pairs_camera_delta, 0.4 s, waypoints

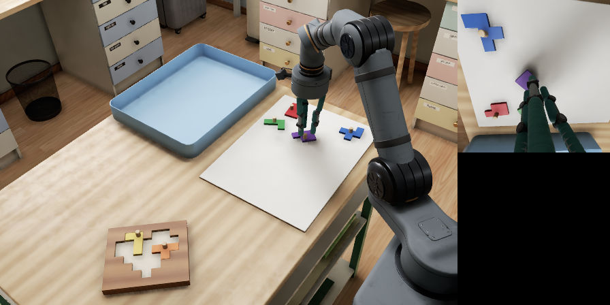R 227 -72 1379, 5 73 68, 17 67 -73, 27. Camera 957, -5 -73 -68

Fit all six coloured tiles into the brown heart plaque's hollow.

position x=+0 y=+12 z=+12 rotation rx=-0.1 ry=+0.0 rz=+0.0 grip=-6
